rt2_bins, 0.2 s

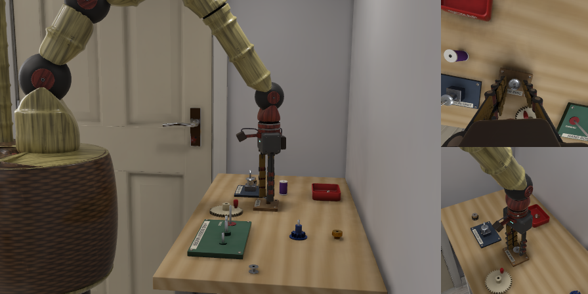R 585 -245 44, 1 0 -100, -50 -87 0, 38. Base. Camera -414 -1369 453, 58 79 -18, 81 -59 0

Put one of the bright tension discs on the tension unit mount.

0 128 128 128 128 128 128 220 128 128 128
